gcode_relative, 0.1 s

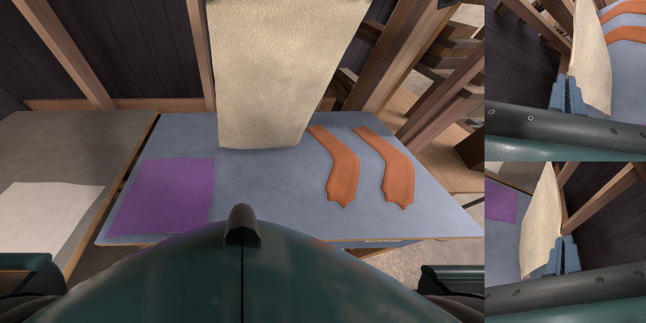R 500 -227 1226, 42 81 -40, 68 1 73, 2. L 492 54 1227, 52 -70 -49, -69 0 -73, 4. Base. Head 0 50. Camera 106 0 1244, 64 0 -77, 0 -100 0

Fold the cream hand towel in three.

T1 G91 G1 X-15.9 Y-0.4 Z-16.3 A0.0 B2.8 C0.0 S0.0
T2 G91 G1 X-16.2 Y-0.1 Z-17.1 A-0.1 B2.6 C-0.2 S0.0
